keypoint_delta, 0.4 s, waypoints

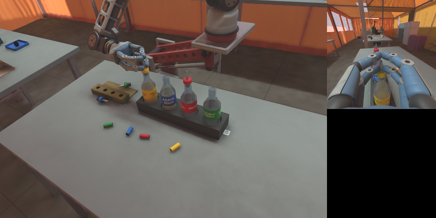R -123 373 683, 73 5 -68, -68 -1 -73, 0, tips 19 -6 146, 18 7 146, -18 9 147, -18 -11 147. Base. Camera 582, -9 66 75, 99 13 0

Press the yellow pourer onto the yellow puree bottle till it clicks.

R501516500499502500499502500t500503499i500496498m500494498r500506498 B500500500
